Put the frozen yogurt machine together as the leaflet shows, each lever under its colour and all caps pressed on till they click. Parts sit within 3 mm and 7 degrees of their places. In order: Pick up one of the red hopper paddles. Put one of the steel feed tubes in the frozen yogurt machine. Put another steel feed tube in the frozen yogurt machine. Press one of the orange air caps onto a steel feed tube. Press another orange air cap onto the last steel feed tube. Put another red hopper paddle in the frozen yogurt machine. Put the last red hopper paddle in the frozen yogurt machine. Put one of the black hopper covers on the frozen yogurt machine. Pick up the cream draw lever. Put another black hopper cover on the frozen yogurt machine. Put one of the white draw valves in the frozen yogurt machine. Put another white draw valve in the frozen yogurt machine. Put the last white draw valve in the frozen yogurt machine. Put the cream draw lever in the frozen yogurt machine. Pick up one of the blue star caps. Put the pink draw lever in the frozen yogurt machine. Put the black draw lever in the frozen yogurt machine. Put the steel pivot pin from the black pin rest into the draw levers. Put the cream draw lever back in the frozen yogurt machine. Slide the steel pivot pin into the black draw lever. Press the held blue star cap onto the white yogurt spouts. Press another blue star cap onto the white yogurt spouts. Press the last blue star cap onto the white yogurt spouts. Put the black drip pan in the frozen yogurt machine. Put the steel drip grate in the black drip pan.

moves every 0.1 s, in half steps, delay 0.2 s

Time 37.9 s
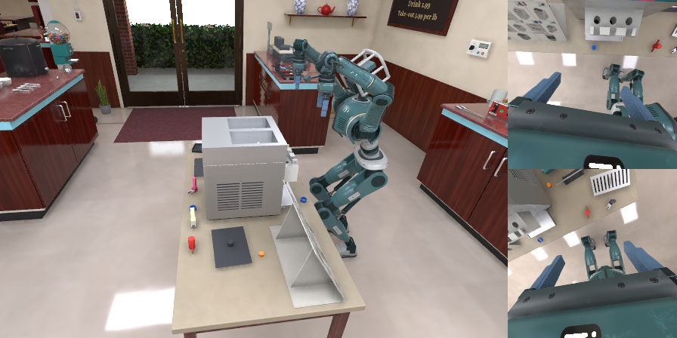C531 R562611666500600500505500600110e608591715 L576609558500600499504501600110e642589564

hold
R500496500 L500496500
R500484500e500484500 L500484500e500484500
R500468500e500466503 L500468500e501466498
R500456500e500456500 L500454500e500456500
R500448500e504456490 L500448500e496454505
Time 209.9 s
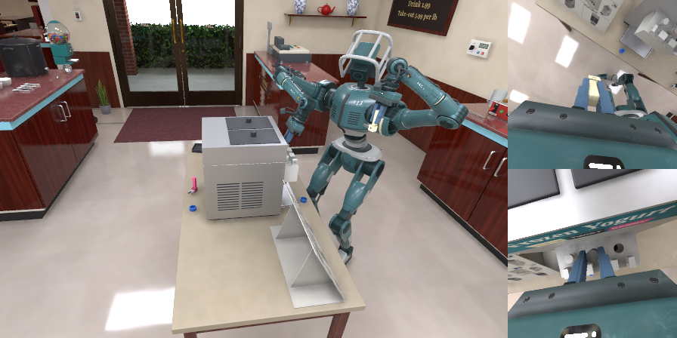C531 R541660570459591493485501599021e538594643 L623606525485599492457500590014e693594517

R500532500
R500520500e501504496
hold
hold
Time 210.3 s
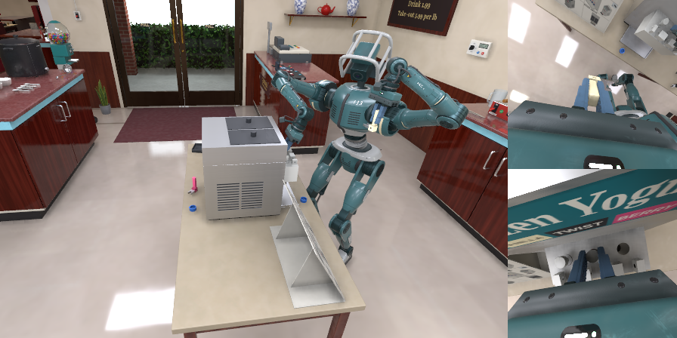C531 R541669570459591493485501599021e538597642 L623606525485599492457500590014e693594517

R500504500
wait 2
R500502500
R500500500500500500514
R500500500500500500512
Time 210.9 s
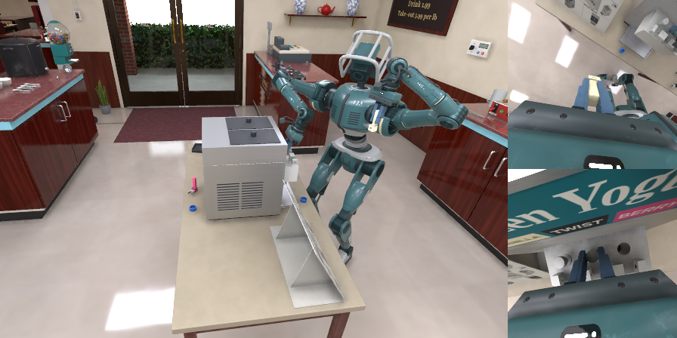C531 R541669570458591493485501599021e538597642 L623606525485598492457500590014e693594517

hold
hold
R500496500
R500482500
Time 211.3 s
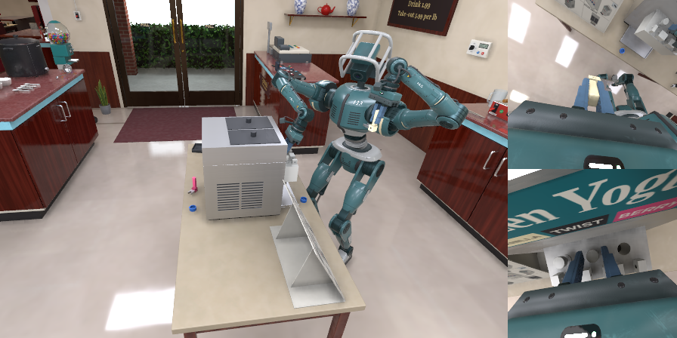C531 R541669570458591493485501599033e538597642 L623606525485599492457500590014e693594517

R503470503
R522470514500502500500
R545476531
R565484556500504500500e504470522
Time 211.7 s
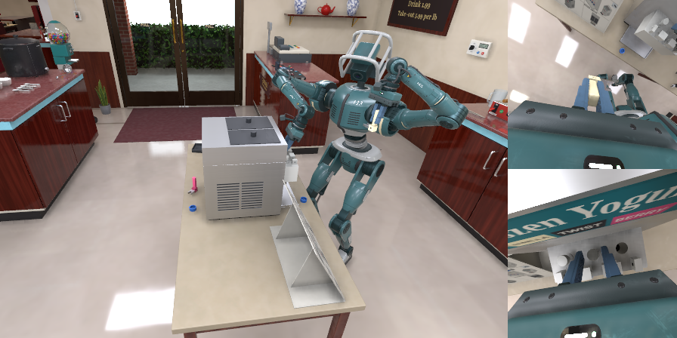C531 R543664571458591493485501599033e538595643 L623606525485599492457500590014e693594517

R568494583500506500509e500470534
R549508606501506498500e488480553
R521522619501508498500
R486534620501508498500
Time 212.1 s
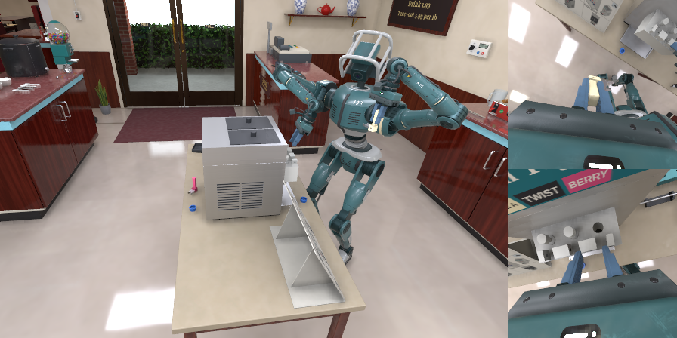C531 R555662585458591494488501599040e539590648 L623606524485599492457500590014e693594517

R460542616501508498500
R440548606501510498500e473534614
R426550597503510500500e481540616
R415548586503510500500e489546620
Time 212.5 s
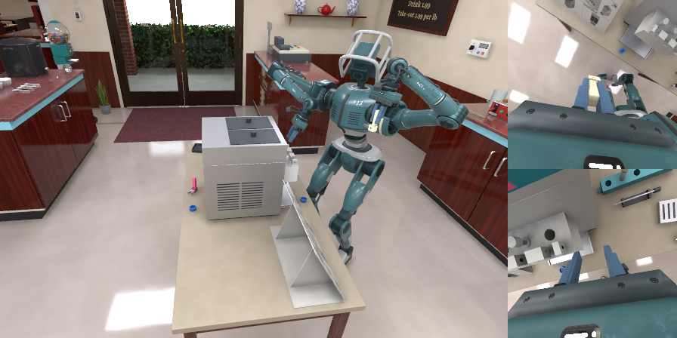C531 R548671613458591497495501600042e531594673 L623606525485599492457500590014e693594517

R409548577500510500500e497570616
R400548570500510500500e505584610
R393546563502510501500e514574594
R389544552502508501500e516558570
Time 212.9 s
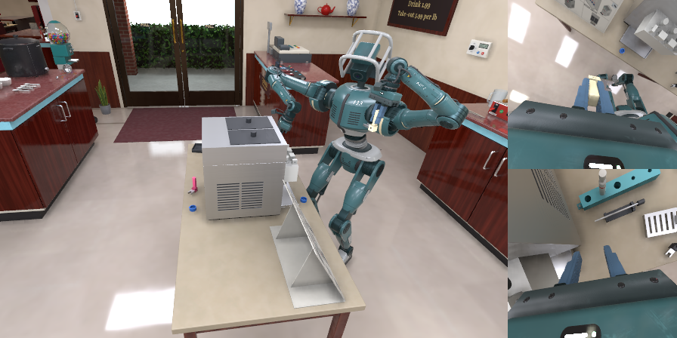C531 R528681630459591500502501600042e530608699 L623606525485598492457500590014e693594517

R384542542502508501500e513544543
R381540534502508501500
R383534525502506501500
R395526515502504501500
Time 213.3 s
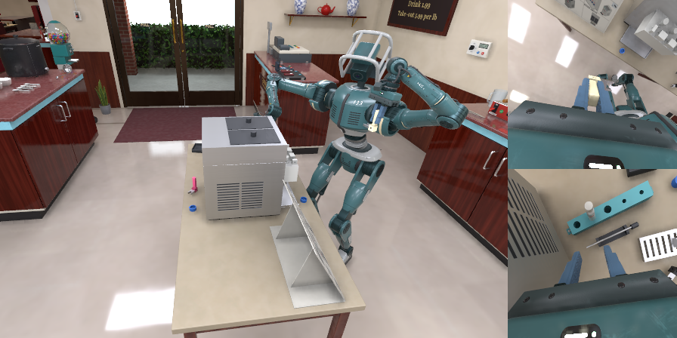C531 R503691640459591503508500600042e533618710 L623606525485599492457500590014e693594517

R413520506500504500500
R436514500
R460508497
R480502496
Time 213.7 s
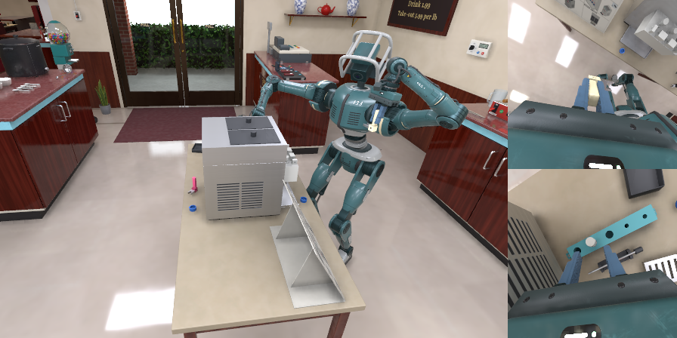C531 R484696642459591505511500599042e531620706 L623606525485599492457500590014e693594517

hold
hold
hold
hold
R494518500499500502500
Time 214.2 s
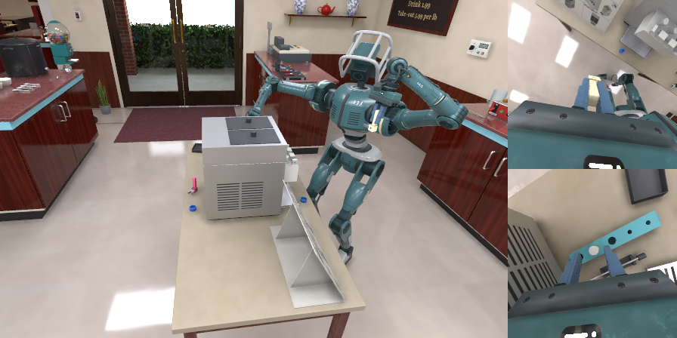C531 R482696641459591505511500599042e530620705 L623606525485599492457500590014e693594517

R490536499
R492546501e493506483
R494546500
R498540499499500502500
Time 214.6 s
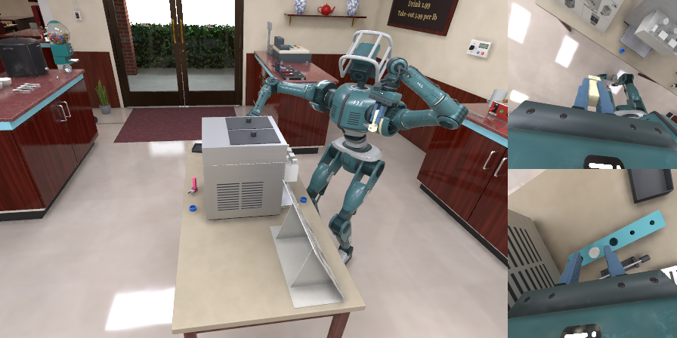C531 R480703641458591504511500599042e530621703 L623606525485599492457500590014e693594517

R500532500
R500518500
hold
hold
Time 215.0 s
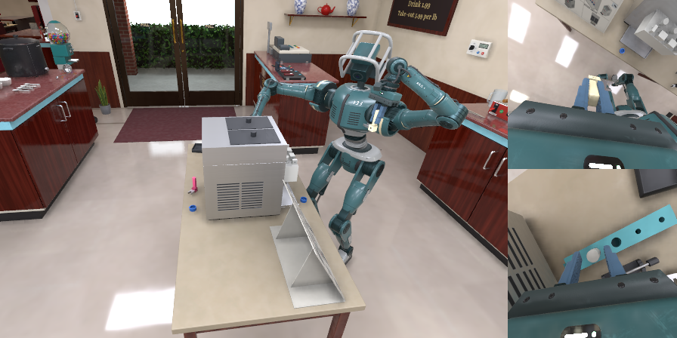C531 R480710641458591504511501599042e529623701 L623606525485599492457500590014e693594517

R500498500500500500460
R500500500500500500460
R500500500500500500463
hold
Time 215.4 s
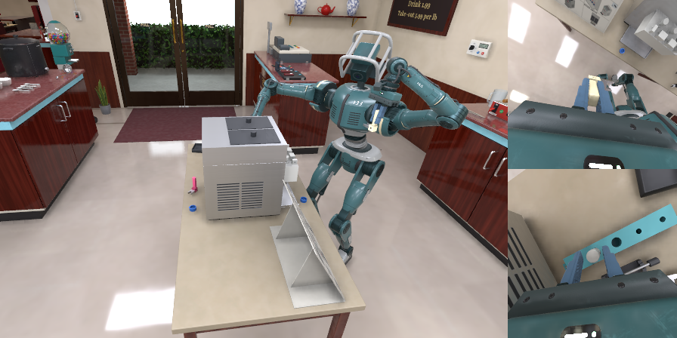C531 R480710641458591504511501599028e529623701 L623606525485599492457500590014e693594517

hold
hold
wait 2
R500482500
R503466500
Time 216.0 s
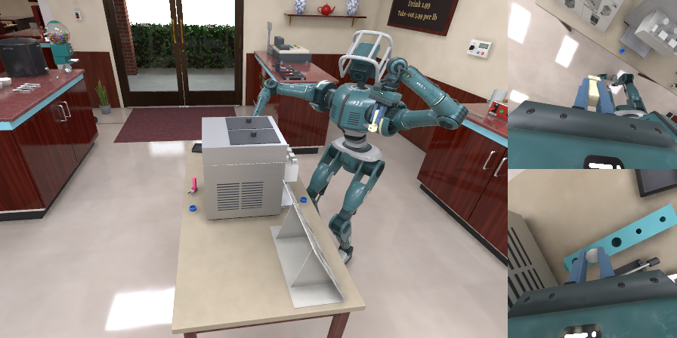C531 R480710641458591504511501599021e529623701 L623606525485599492457500590014e693594517

R513462500
R527462499
R558460497
R585456494500498500500
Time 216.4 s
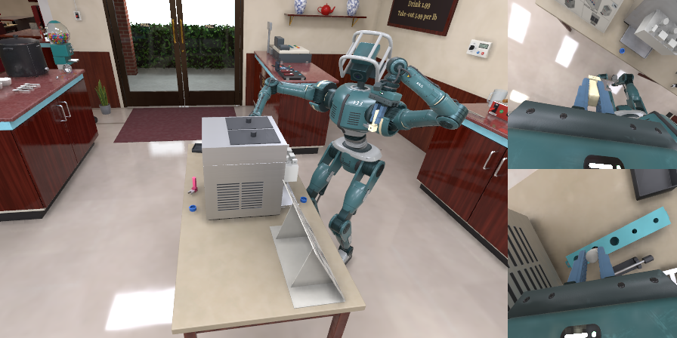C531 R483702641458591504511501599021e530621704 L623606525485599492457500590014e693594517

R599446490500496500500
R601434484501496498500
R598424479501496498500
R592418476501494498500
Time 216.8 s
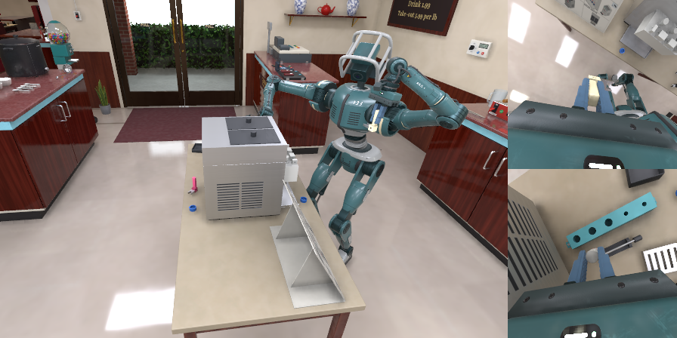C531 R503690639457590503508501600021e533619710 L623606525485599492457500590014e693594517

R587412472500494500500e496464483
R581408470500494500500e494454471
R577406466501494498500e492448461
R574404463501494498500e494442452
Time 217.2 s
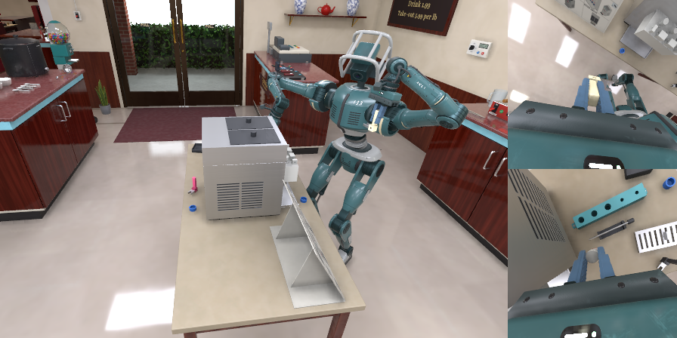C531 R520673635457590501505501600021e533614709 L623606525485599492457500590014e693594517

R569400460500494500500e497436445
R566398457500494500500e503432442
R563398454501492498500e510428440
R559398450501492498500e517428438
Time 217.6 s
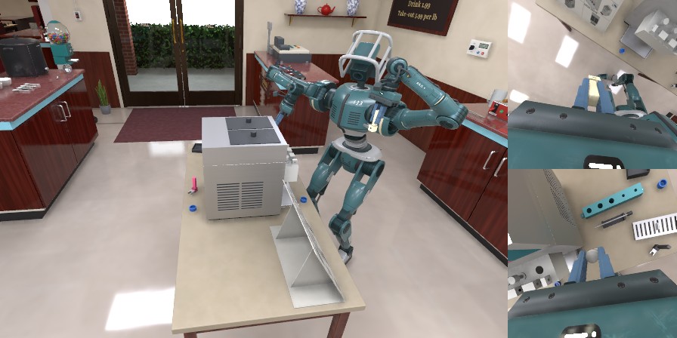C531 R538649626457590499499501600021e532598696 L623606525485599492457500590014e693594517

R556398445500494500500e524428433
R552400439500494500500e538420438
R545408433500494500500e545424439
R534422427498494499500e547434440
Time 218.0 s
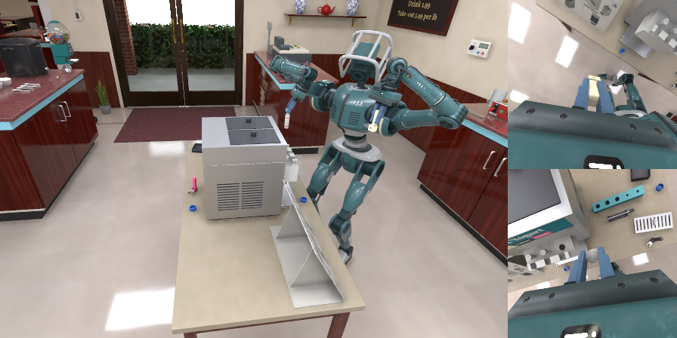C531 R550627614457590498494500600021e538582683 L623606525485599492457500590014e693594517

R514452425498494499500e540452445
R495488427500496500500e523478446
R475532434499496502500
R460566439499494502500
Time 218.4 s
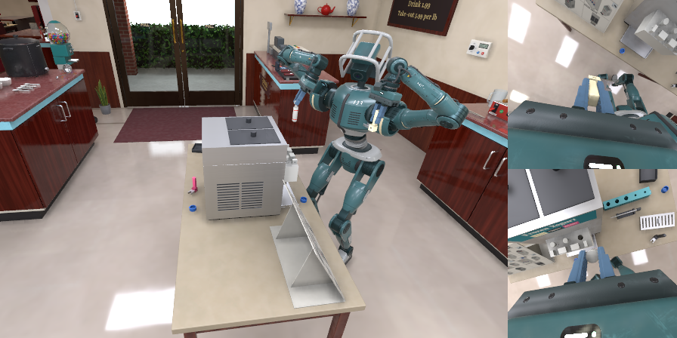C531 R554616598458591496491500600021e546571670 L623606525485598492457500590014e693594517

R450590451500494500500
R449600464500496500500
R456594475499496502500
R463580484
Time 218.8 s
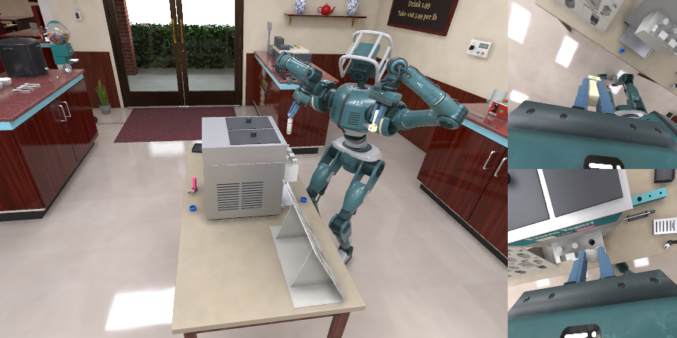C531 R546631588458591495488500599021e543577662 L623606524485599492457500590014e693594517

R474556491500498500500
R484534494
R491516498
R497506500
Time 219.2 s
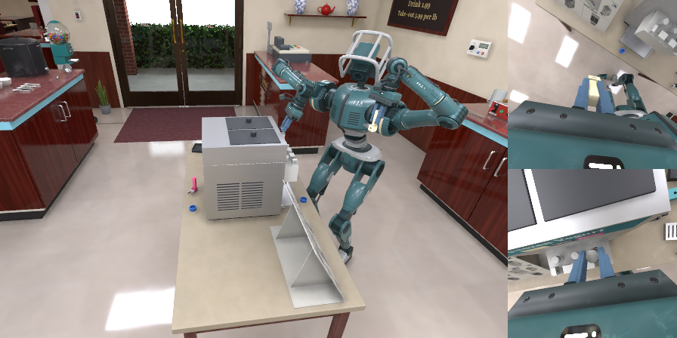C531 R539647584458591494486500599021e537586659 L623606525485599492457500590014e693594517

hold
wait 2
R502500501
R500504503498498499500
R500508503
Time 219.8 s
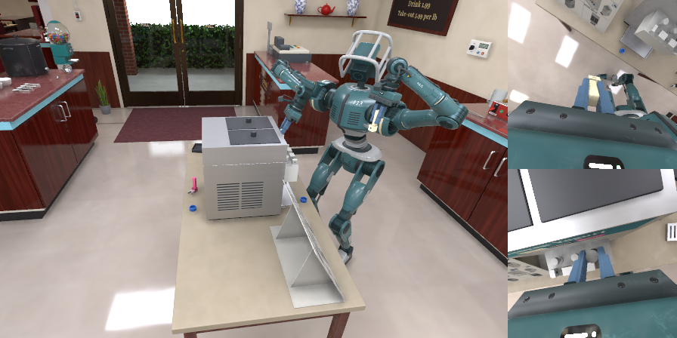C531 R538647584458591494486500599021e537587659 L623606525485599492457500590014e693594517

R500510503497500500500
R502510501497500500500
R500510500
R500510500
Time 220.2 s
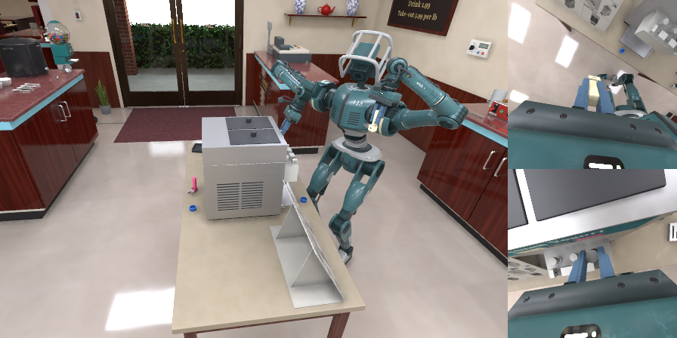C531 R538649585458591492485502599021e536587660 L623606525485599492457500590014e693594517

R500510500
R500510500
R500510500
R500510500
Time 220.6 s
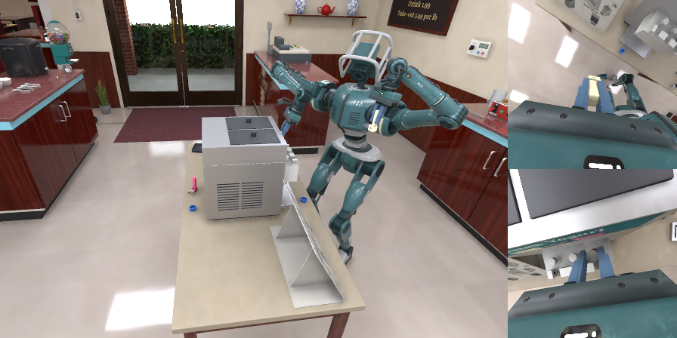C531 R538652585458591492485502599021e535589659 L623606525485599492457500590014e693594517

R500508500
R500506500
hold
hold
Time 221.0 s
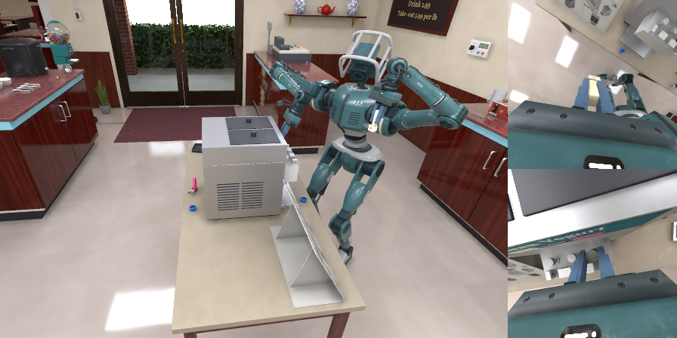C531 R538653585459591492485502599021e535590659 L623606525485599492457500590014e693594517

hold
R500514500
R500528500
R500544500
R500552500
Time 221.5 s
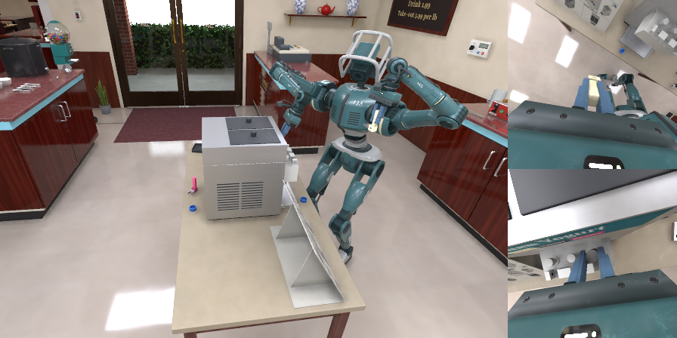C531 R538656585459591492485502599021e534591659 L623606525485599492457500590014e693594517

R500552500
R500544500500498500500e495514490
R501532498
R500518500
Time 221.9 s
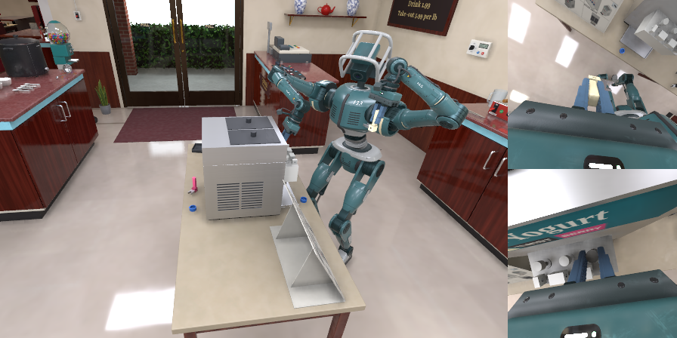C531 R538666585458591492485502599021e533596656 L623606525485599492457500590014e693594517

R500510500
hold
hold
R500502500
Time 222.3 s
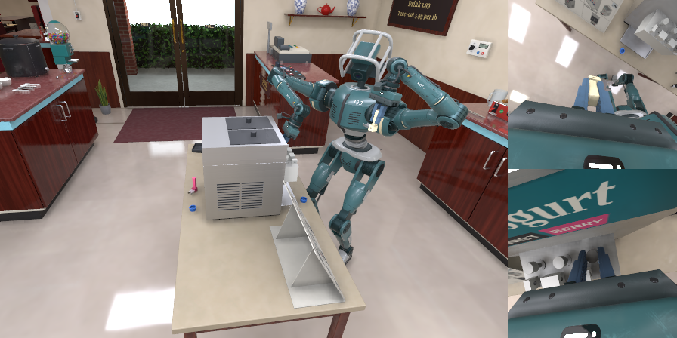C531 R539669585458590492484502599021e533596655 L623606525485598492457500590014e693594517

R500500500500500497514
R500500500498500499512
hold
hold
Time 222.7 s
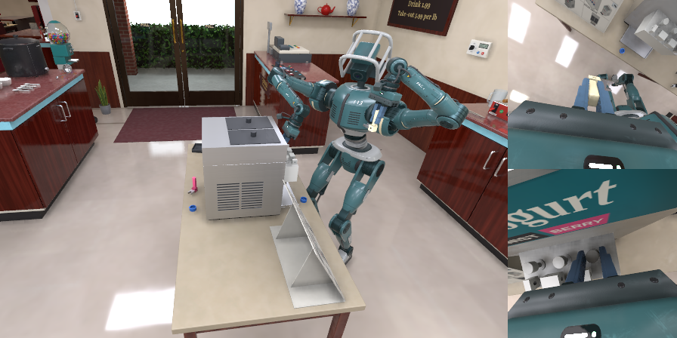C531 R539669585459591491484502599034e533596656 L623606524485599492457500590014e693594517

R500496500 L499500502
R500482500 L488508508500496500500
R502464501 L473520516500492500500
R508442509501496498500 L451540529501482498500
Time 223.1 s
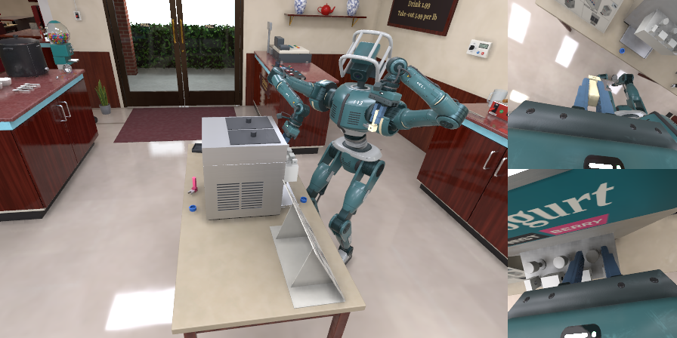C531 R539668585459591491484502599033e533596656 L622607525485598492456500590014e693594517

R511424520501492498500 L433560537501472498500
R505414546501486498500e508462568 L422574544501462498500
R493410573503482500500 L420582547501454498500
R482412588503480500500 L420584550501450498500e420480507
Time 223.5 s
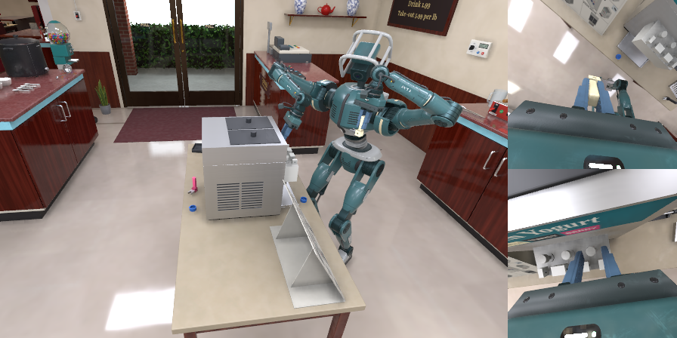C531 R540655588460591490480502598033e534591661 L611617531487599490442500582014e686592517

R475418593501478498500 L418586548500448500500e413480512
R467422596501476498500 L418588548499448502500e402488516
R462426596502476501500 L420588547499448502500e397496522
R457428592502478501500 L420588544499450502500e394502528
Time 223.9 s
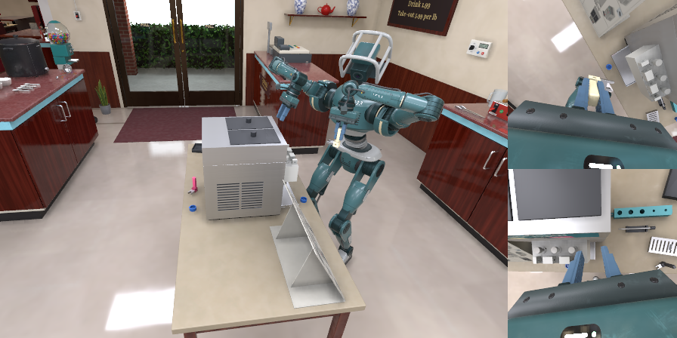C531 R535634610462591483462502592033e535589692 L591638543493599486414501550014e663587519

R455432588503480500500 L422584544497456503500
R456440576503484500500 L432574539497464503500
R460452561502488501500 L444560531499474502500
R469464542502492501500 L460544521499484502500
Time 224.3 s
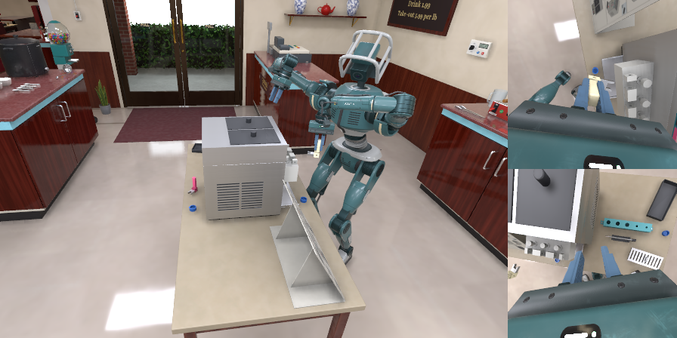C531 R525619628465591478448501586033e539596711 L575656553498599483402501520014e641589525

R478478526 L475526513499490502500
R490490512500500500500 L486512507
hold
R500500500
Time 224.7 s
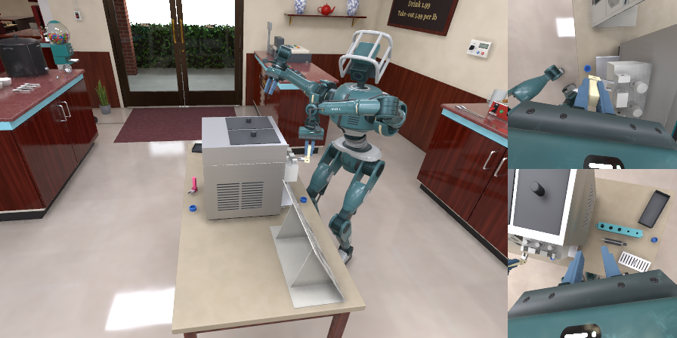C531 R520613635466591477445501583033e541599715 L569663556499599483401500511014e633592528

hold
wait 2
L499500502500502503500
L496500502
L494500500500502503500
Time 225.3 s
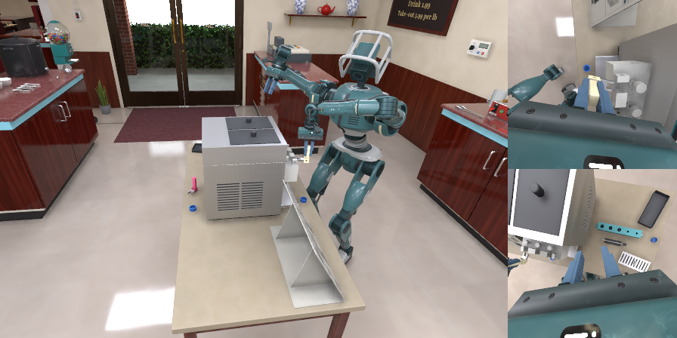C531 R520613635465591477445501584033e541599715 L568663557498599483401500512014e633592528

L493500499
L493500496
L491500498500498500500
L493500499500496500500
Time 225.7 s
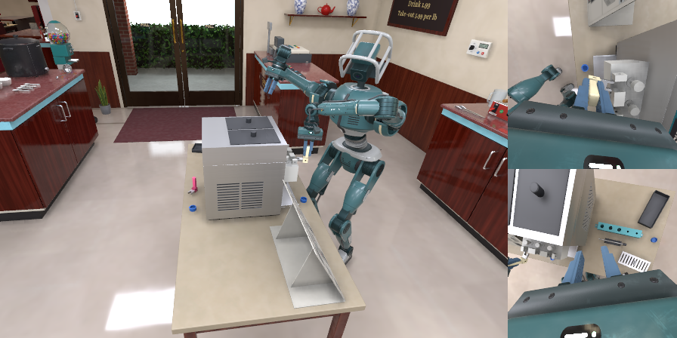C531 R520613635465591477445501584033e541599715 L567663556496599483401498512014e632593528

L493498502500494500500
L493498505500490500500
L492500506499486502500
L492500506500484500500
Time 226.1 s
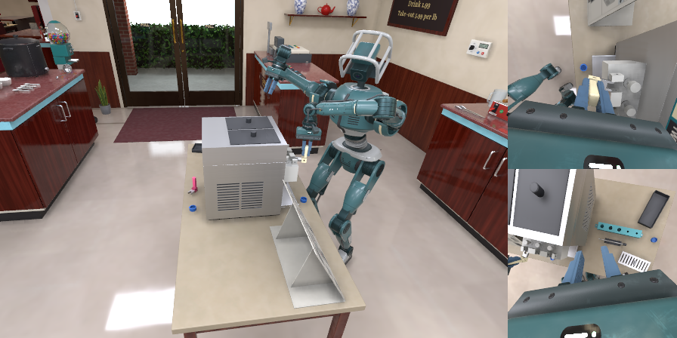C531 R520613635465591477445501584033e541599715 L565663557497599483400498508014e631593529

L490500505500484500500
L490500505500484500500e488494514
L490500505500484500500
L489498504500486500500
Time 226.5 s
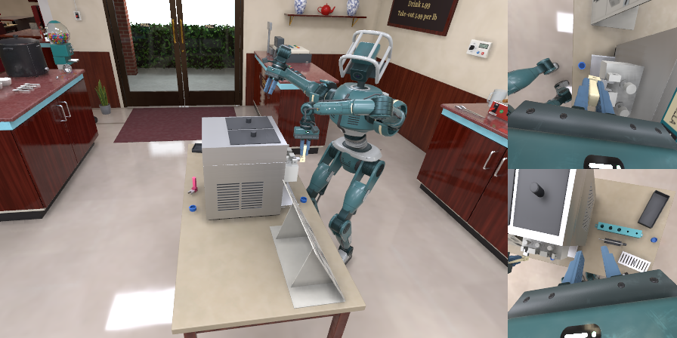C531 R520613635465591477445501584033e541599715 L564663558499599483400498497014e629593531

L489500504500488500500
L490500502500492500500
L493500499
L493500499
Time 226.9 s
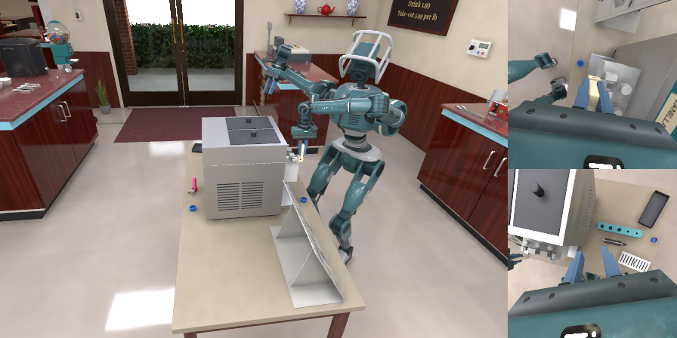C531 R520613635465591477445501584033e541599715 L561663559501599483401499486014e626593534

L493500499
L493500499
L493500499
L494502500
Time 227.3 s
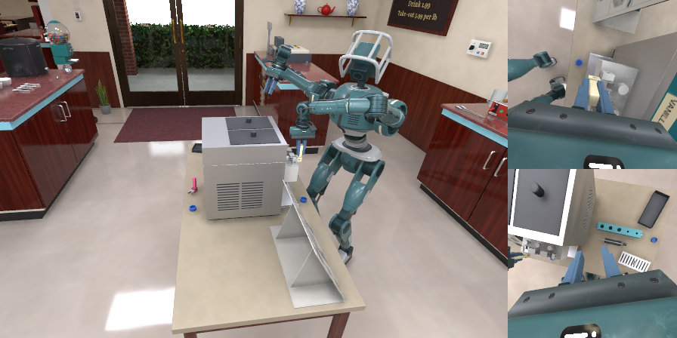C531 R520613635465591477445501584033e541599715 L560663558501599483401499486014e625593535

L496504499
L498504499
L500504500
L500504500
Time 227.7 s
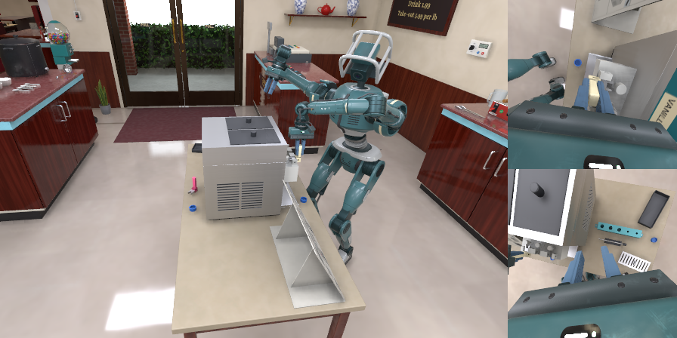C531 R520613635465591477445501584033e541599715 L559664558501599483401499486014e624594535

L500504500
L500504500
L500504500
hold
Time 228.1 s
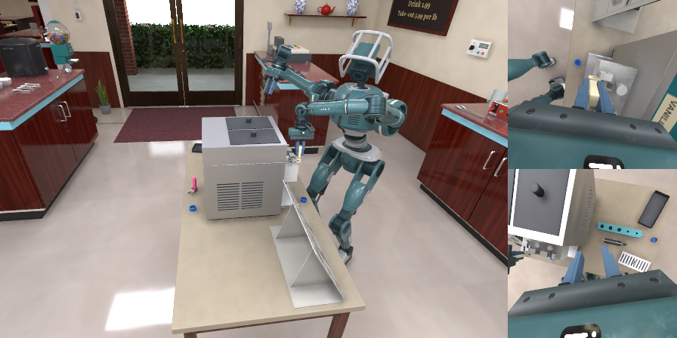C531 R520613635465591477445501584033e541599715 L559664558501599483401499486014e624594535

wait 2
L497500497
L494498498
L491498498
L490498499
L490498499
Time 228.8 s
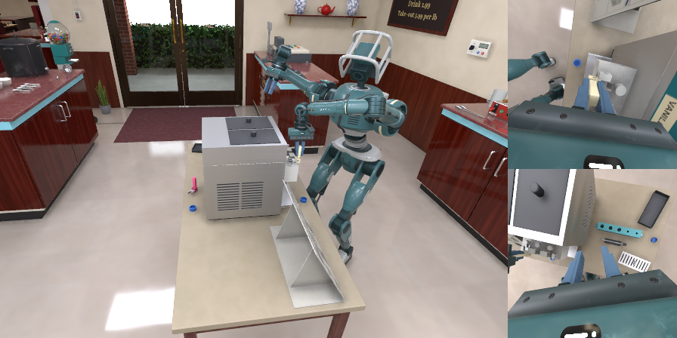C531 R520613635465591477445501584033e541599715 L558664558501599483401499486014e623594535

L490498499
L490500499
L490500496500498500500
L490500496
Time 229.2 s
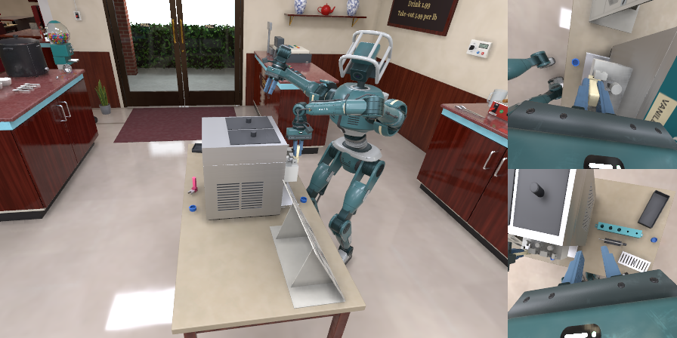C531 R520613635465591477445501584033e541599715 L556664558501599483401499486014e622595536

L493502499
hold
hold
L500500500500500500515
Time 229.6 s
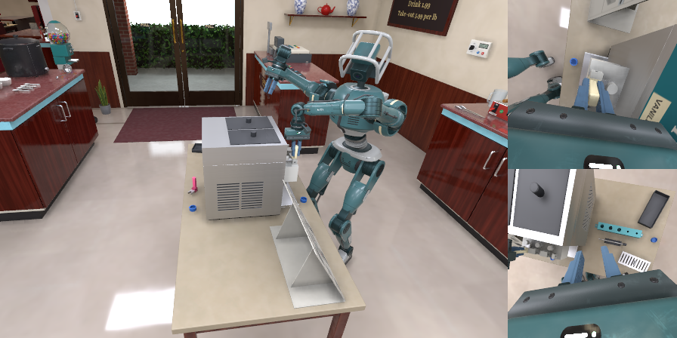C531 R520613635465591477445501584033e541599715 L554664557501599483401499485014e621596537

L500500500500500500512
hold
hold
hold
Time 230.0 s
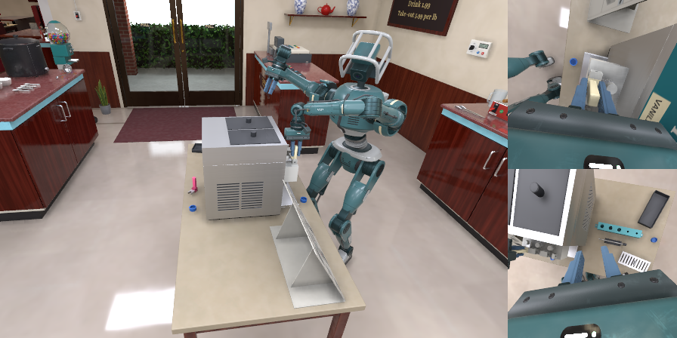C531 R520613635465591477445501584033e541599715 L554664557501599483401499485024e621596537

L503490500
L506474500
L514454502500504500500
L526436504500508500500e530462496
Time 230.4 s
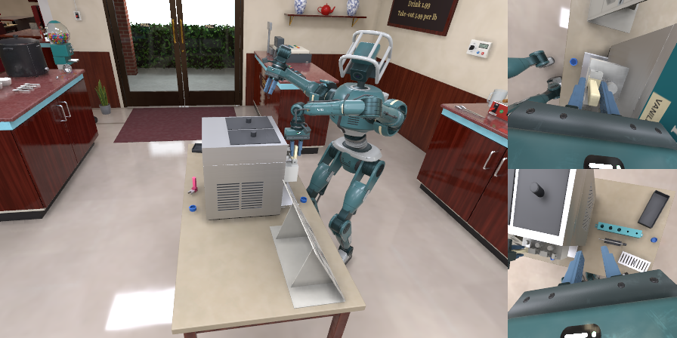C531 R520613635465591477445501584033e541599715 L554663557501599483401499485026e622595537

L541420504503516500500e545454488
L557410507505528497500e557456480
L565408511504538495500
L565410514504544495500
